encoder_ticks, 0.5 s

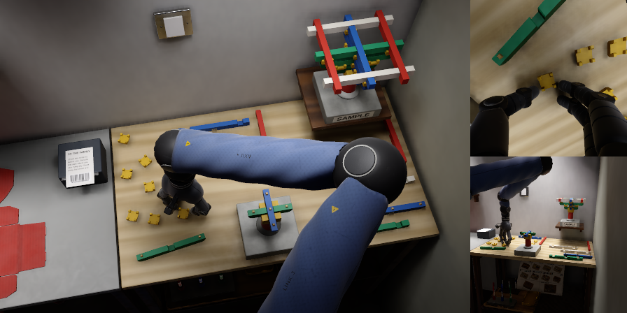R joints 110 18 -118 115 -60 7 105, 646 26 26, 2 5 -100, 17 98 6, 34, tips 0 -29 176, 15 27 178, -15 27 178. Torso joints 575. Base. Camera 169 -286 1343, 44 15 -88, 30 -95 -1
3302,2250,706,3359,1368,2131,3243,34,0,-29,176,15,27,178,-15,27,178,575,0,0,2048

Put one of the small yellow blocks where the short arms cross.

3302,2250,707,3360,1368,2130,3244,25,0,-25,176,15,22,178,-15,22,178,575,0,0,2048
